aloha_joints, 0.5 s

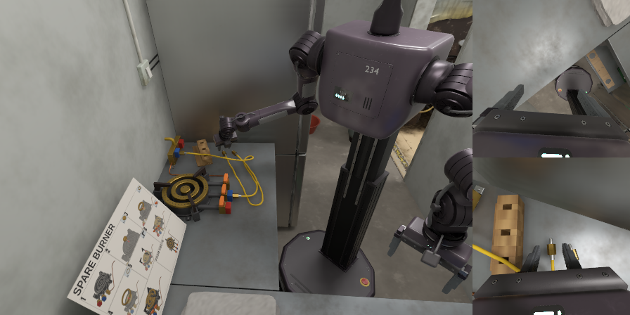R joints -28 12 37 92 3 -71 78, 187 -606 54, -16 -43 -89, -94 35 0, 44. L joints -30 105 19 127 -73 4 134, 348 347 298, 0 0 -100, 0 -100 0, 110. Torso joints 921. Base. Camera 861 353 915, -48 -62 -62, -76 65 -5
[-0.519, 1.835, 0.329, 2.212, -1.270, 0.064, 2.332, 1.00, -0.488, 0.215, 0.648, 1.610, 0.058, -1.242, 1.367, 0.40, 0.921, 0.000, 0.000, 0.000]

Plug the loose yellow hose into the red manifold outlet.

[-0.518, 1.834, 0.328, 2.213, -1.271, 0.063, 2.331, 1.00, -0.446, 0.232, 0.592, 1.479, 0.098, -1.163, 1.385, 0.40, 0.921, 0.000, 0.000, 0.000]
